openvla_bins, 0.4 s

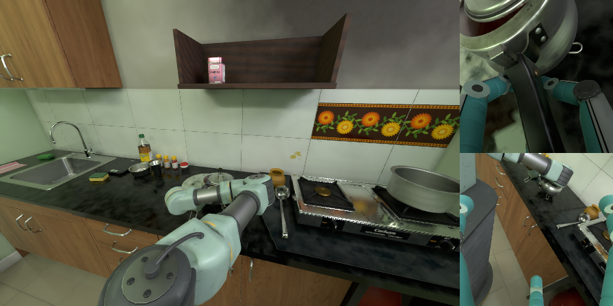R 316 203 61, -59 0 81, 80 -12 59, 142, tips 0 -82 147, 71 41 147, -71 41 147. L -121 230 753, 25 28 93, 95 13 -29, 4, tips 0 7 143, 12 -13 143, -2 -5 137. Camera 615, 0 -92 -40

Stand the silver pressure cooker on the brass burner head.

128 128 128 128 128 128 255 128 128 128 128 128 128 128 128 128 128 116 123 133 129 127 8 128 128 128 128 128 128 128 128 128
